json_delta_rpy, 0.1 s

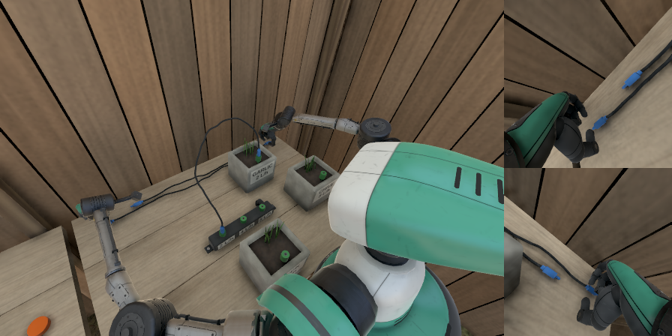R 712 -287 34, -7 -6 -100, 100 1 -7, 15, tips 18 26 106, 18 68 107, 6 44 74, -10 41 66, -21 39 59. L 707 460 30, 3 26 -97, -100 -1 -3, 14, tips 17 -26 106, 17 -68 108, 6 -44 74, -10 -40 66, -21 -39 60. Base. Camera 83 339 722, 54 -47 -70, -61 -79 5

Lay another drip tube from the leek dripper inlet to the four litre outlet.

{"left": {"position": {"x": -0.4, "y": -4.1, "z": -6.9}, "rotation": {"roll": 0.1, "pitch": 0.7, "yaw": 0.0}}}
